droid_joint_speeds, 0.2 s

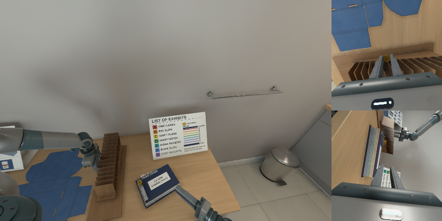R joints 45 28 -114 89 -110 -38 -114, 455 85 102, 34 94 -5, 2 5 100, 24. L joints 56 78 -99 95 76 -49 -37, 412 590 70, 0 0 -100, 86 51 0, 25. Torso joints 911. Base. Camera 137 34 852, 75 29 -59, 36 -93 0

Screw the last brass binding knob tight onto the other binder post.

[0.00, 0.00, 0.00, 0.00, 0.00, 0.00, 0.01, 0.81, 0.26, 0.33, 0.26, 0.40, 0.11, -0.51, -0.05, 0.87, 0.000, 0.000, 0.000, 0.00]
